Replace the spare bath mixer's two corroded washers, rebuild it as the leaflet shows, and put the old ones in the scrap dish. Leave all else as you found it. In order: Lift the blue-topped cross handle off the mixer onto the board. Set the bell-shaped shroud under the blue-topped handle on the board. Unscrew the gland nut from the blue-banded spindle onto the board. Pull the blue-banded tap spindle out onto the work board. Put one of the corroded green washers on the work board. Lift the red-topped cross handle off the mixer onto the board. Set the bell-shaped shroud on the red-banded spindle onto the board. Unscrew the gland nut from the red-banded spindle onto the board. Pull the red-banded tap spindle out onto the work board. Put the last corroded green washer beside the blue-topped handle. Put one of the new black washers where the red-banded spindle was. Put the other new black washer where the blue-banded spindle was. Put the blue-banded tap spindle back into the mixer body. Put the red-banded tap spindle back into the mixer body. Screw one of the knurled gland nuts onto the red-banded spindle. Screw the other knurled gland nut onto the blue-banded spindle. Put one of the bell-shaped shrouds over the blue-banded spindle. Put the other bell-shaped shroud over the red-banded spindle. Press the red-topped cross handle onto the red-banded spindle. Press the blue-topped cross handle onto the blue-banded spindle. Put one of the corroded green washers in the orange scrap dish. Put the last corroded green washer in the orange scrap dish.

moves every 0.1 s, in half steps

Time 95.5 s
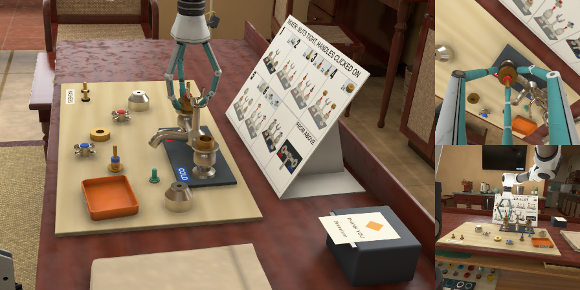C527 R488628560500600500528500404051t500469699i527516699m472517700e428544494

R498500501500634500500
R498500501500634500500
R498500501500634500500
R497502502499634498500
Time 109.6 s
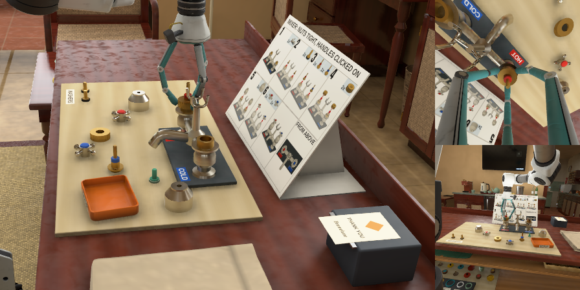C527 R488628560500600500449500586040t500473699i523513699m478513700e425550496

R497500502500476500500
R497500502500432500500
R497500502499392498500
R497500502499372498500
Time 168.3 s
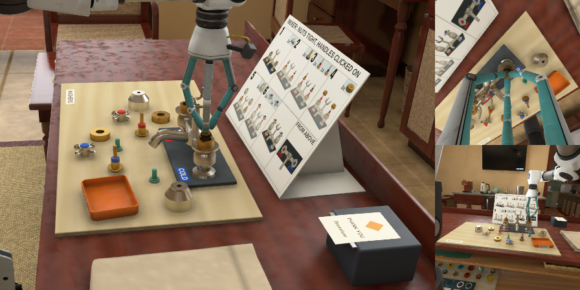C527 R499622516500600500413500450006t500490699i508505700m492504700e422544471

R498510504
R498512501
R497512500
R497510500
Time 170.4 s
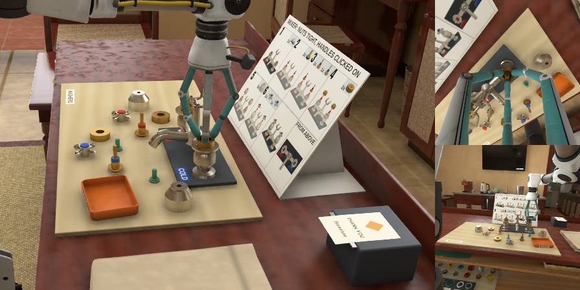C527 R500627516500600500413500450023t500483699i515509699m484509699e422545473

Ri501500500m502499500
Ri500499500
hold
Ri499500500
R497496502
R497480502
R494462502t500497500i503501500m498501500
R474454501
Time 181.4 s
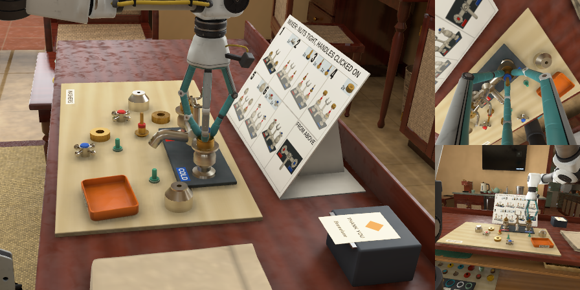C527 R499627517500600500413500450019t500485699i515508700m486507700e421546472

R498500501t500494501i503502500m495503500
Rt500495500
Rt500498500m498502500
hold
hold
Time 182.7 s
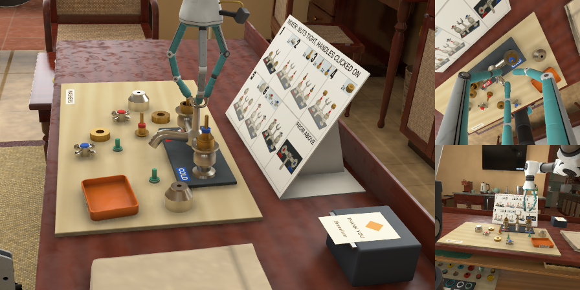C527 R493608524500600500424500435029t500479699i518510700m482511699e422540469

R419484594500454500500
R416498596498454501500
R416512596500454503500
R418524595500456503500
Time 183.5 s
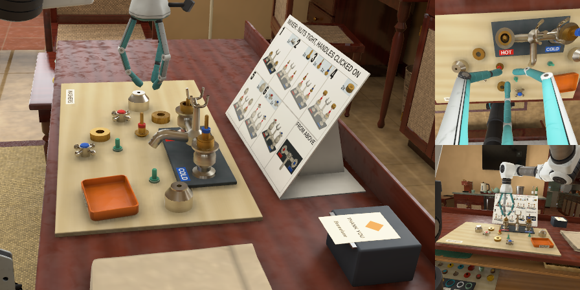C527 R466617556500600499471500404029t500479699i518510700m482511699e422548477

R460586548501454502500
R474582528500456500500
R486564515502456499500
R492544506502458499500
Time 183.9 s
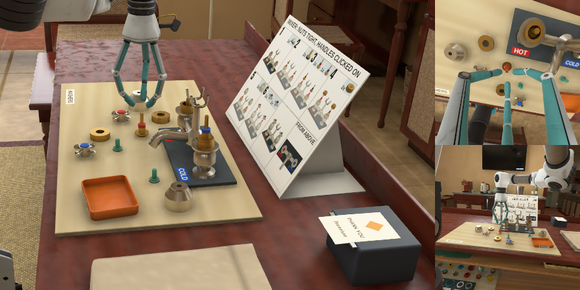C527 R461631561500600500499500400029t500479699i518510700m482511699e421553481

R497524502502470499500
R497510502500486500500
hold
hold
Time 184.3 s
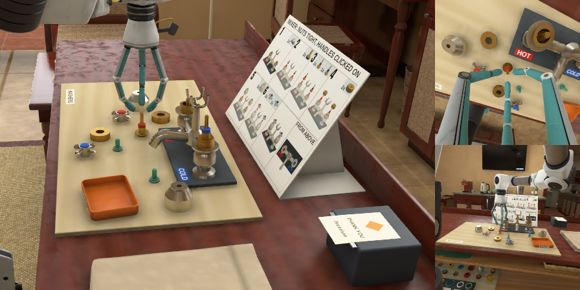C527 R461633561500600500509500400029t500479699i518510700m482511699e421554482

hold
R497522500
R500546500
R497564500
R498566501
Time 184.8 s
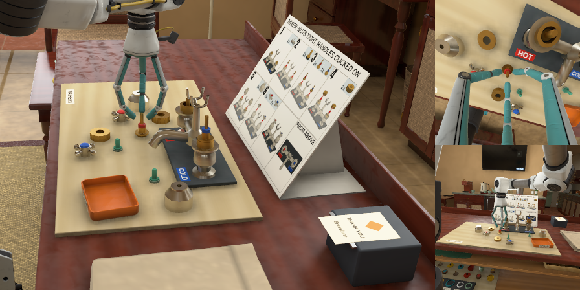C527 R461638561500600500508500400029t500479699i518510700m482511699e420556483

R497554500
R498538501
R498522501
hold
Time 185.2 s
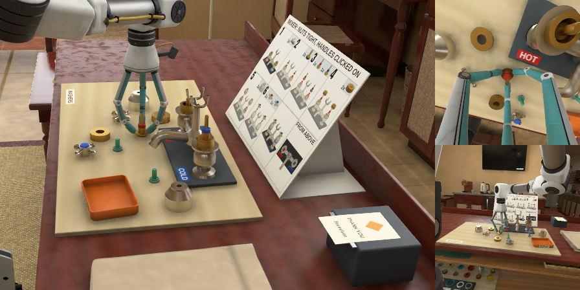C527 R461647561500600500508500400029t500479699i518510700m482511699e419559484

hold
Rt500502500i497498500m502499500
R497500500t500505500i495497500m504498500
hold
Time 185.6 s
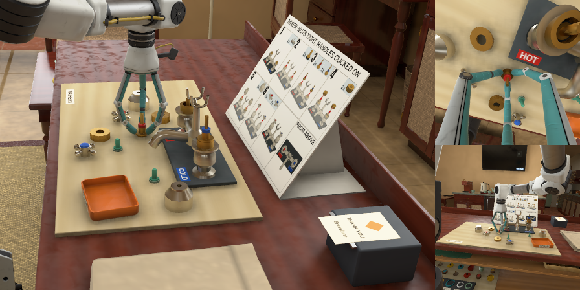C527 R461647561500600500508500400022t500482699i515508700m484509699e419559484

Rt500505500i495497500m504498500
Rt500505500i495497499m504498500
Rt500499500i499500499m504498500
Rt500501500i498499499m500499500
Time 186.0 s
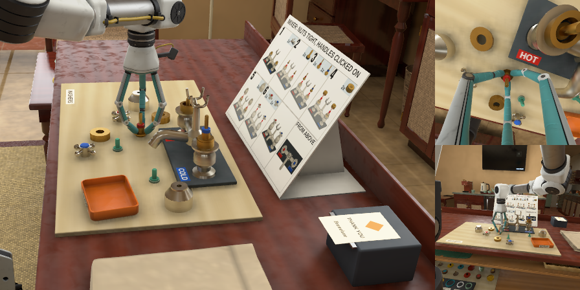C527 R461647561500600500508500400017t500485700i513507700m487508700e419559484

Rt500505498i492495497m505496498
Rt500507498i491495497m506496497
Rt500504499i495497499m504498499
Rt500504499m505497498
Rt500505499i495497498m506497498
Ri494496498m506496498
hold
R498498501
R498484501
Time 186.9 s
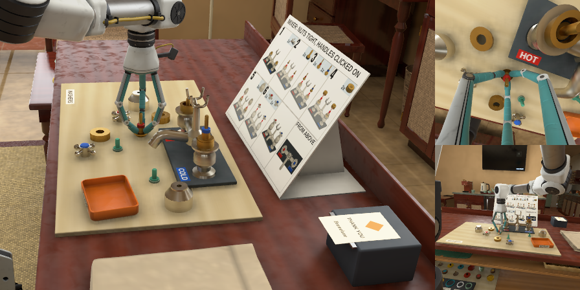C527 R461647561500600500508500400013t500486699i510506699m488507699e419559484

R498468501
R497460502
R497462502
R496476501t500506498i492496497m507496497
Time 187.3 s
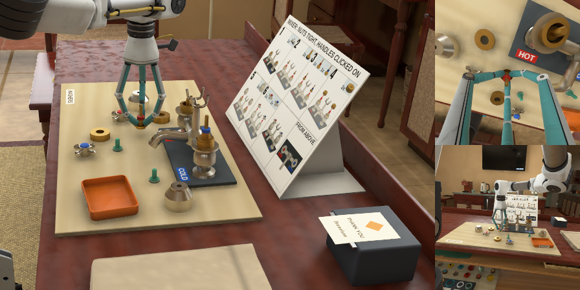C527 R461642561500600500508500400013t500486699i510506699m488507699e420557483

R498488501t500507498i491495497m508495497
Rt500508497i490495496m509494496
hold
hold
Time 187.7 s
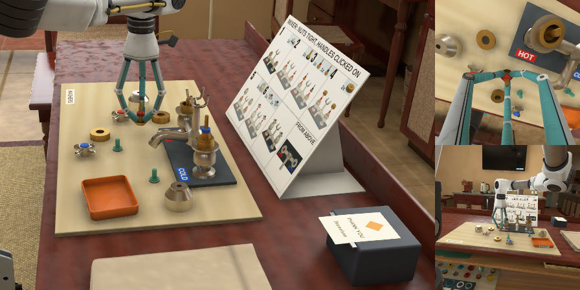C527 R461640561500600500508500400013t500487699i509506699m488507699e420556483

R506482501500490500500t500507498i491494496
R517462500500480500500
R538438498500474500500
R557426497500472500500
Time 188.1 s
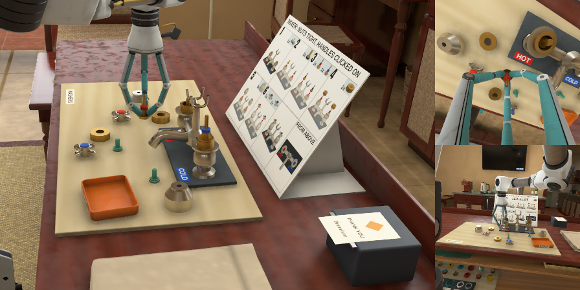C527 R464634561500600500518500402013t500487699i509506699m488507699e422553483

R574422497500472500500
R580426500500472500500
R580436500500472500500
R575448499499472498500m510495497
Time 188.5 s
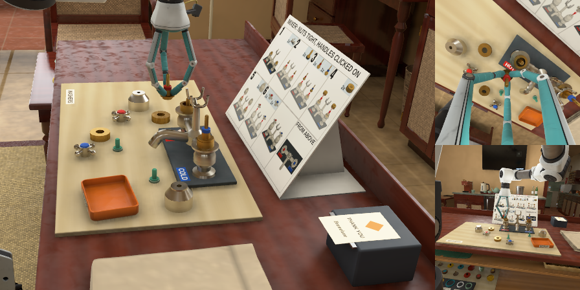C527 R478621560499600500535500406013t500487699i509506699m488507699e426545488

R562472498499472498500
R546494499500474497500
R524512500500482497500
R510516500
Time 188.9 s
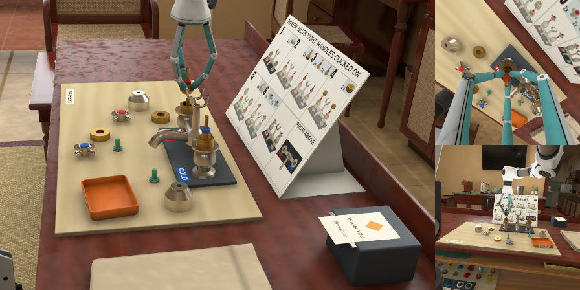C527 R488618560500600500549500413013t500487699i509506699m488507699e428541493

R500514500
hold
R497502502500500500500
hold
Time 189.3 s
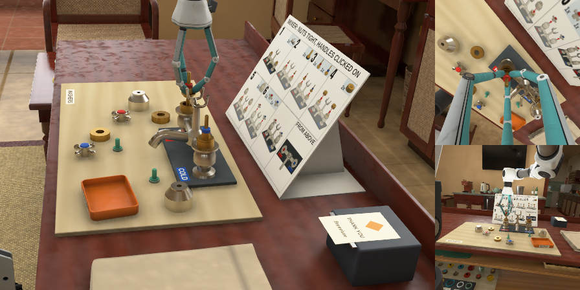C527 R489620560500600500550500413013t500487699i509506699m488507699e428542493

hold
R497502500
R497504500
R497508500
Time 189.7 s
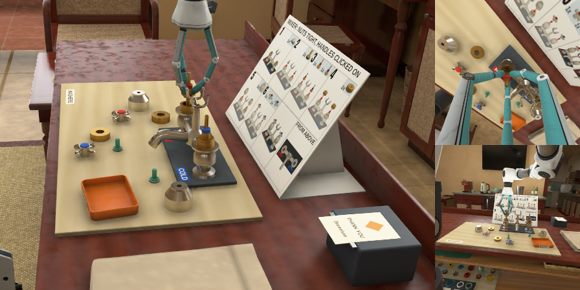C527 R489620560500600500550500413013t500487699i509506699m488507699e428542493

R497510502
R497512502
R497510502
R497506500
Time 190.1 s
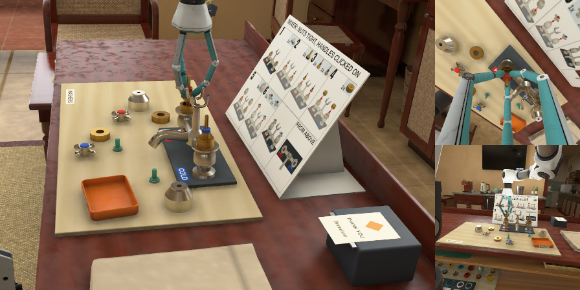C527 R489622560500600500550500413013t500487699i509506699m488507699e428543494

hold
hold
hold
R497506502
R497512502
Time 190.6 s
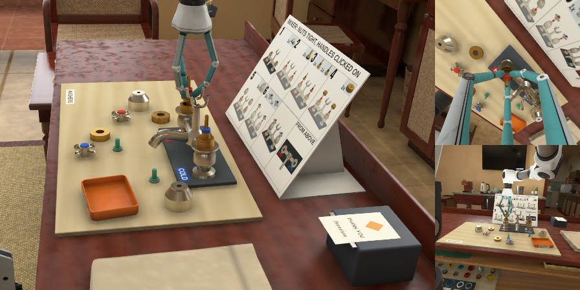C527 R489623560500600500550500413013t500487699i509506699m488507699e428543494

R497516502
R497514502
R497514502
R497512500
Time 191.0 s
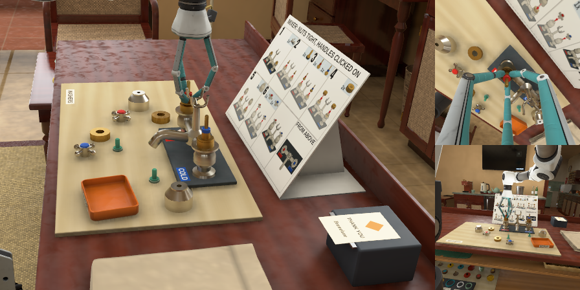C527 R488626560500600500550500413013t500487699i509506699m488507699e428544495

R497508500t499507498m511494496
hold
hold
Rt499505498i493496497m508496497
Rt500502499i498499499m503499499
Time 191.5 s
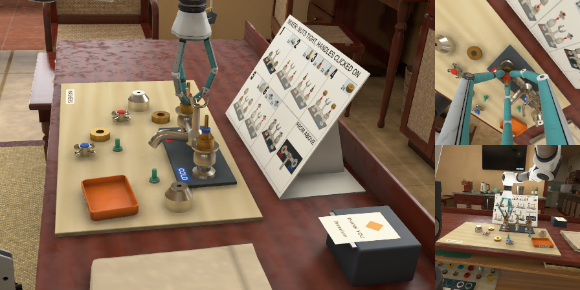C527 R488626560500600500550500413013t500487699i509506699m488507699e428545495

Rt500499500i501500500m499500500
Rt500499500i501501500m499501500
Rt500498500i501501500m498501500
Rt500498500i502501500m498501500
Rt500495500i505503500m496502500
Ri506503500
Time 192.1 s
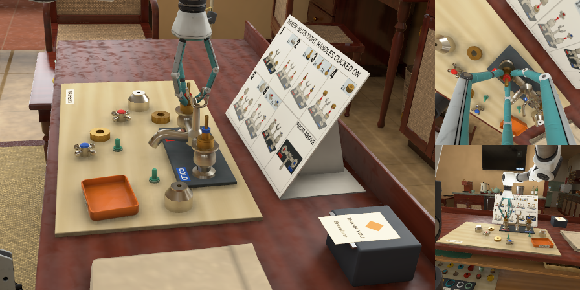C527 R488626560500600500550500413023t500482699i514509699m484509699e428545495

hold
hold
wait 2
R497484502
R497464502
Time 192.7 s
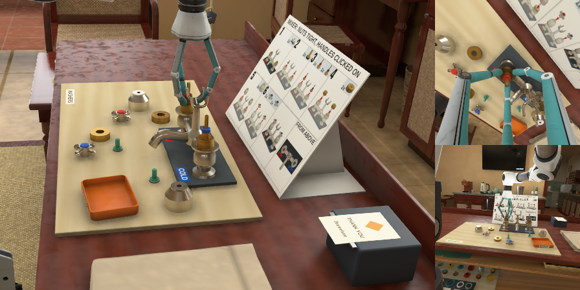C527 R488626560500600500550500413027t500480699i517510699m483510699e428544495

R497438502
R495424503500498500500t500496500i503502500m497502500
R488424514500484500500t500491500i508504500m492505500e509474499
R475440530500468500500t500488500i511506500m489506500e509480509
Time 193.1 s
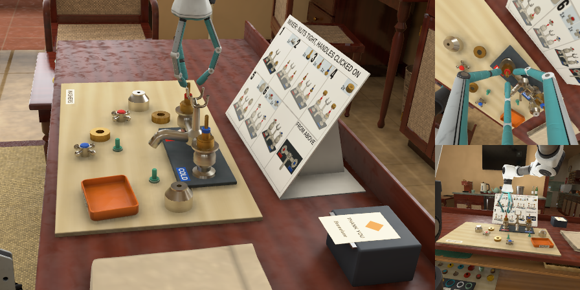C527 R488615560500600500551500414031t500478699i519511699m481511699e429540493

R456474556498458501500e502496520
R441506573498454501500e501510536
R436540582498454501500
R439562577500454500500
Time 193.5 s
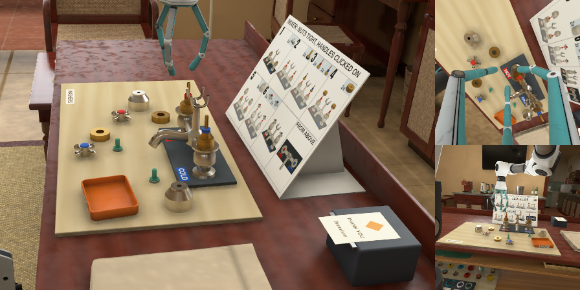C527 R479613572500600500573500432053t500467699i529517699m472516699e429541498

R447582564500454500500
R455592551500454500500
R471590535500454500500
R482582523502454499500
